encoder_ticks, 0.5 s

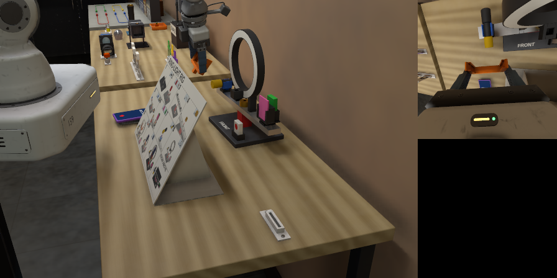R joints -46 36 114 -151 -20 0, 401 407 900, 3 27 -96, 34 -91 -24, 77. Torso joints 543. Base. Camera 461 -763 1220, -3 90 -44, 100 2 -2
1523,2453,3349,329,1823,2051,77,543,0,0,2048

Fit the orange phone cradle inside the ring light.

1573,2394,3468,359,2024,1925,70,543,0,0,2048
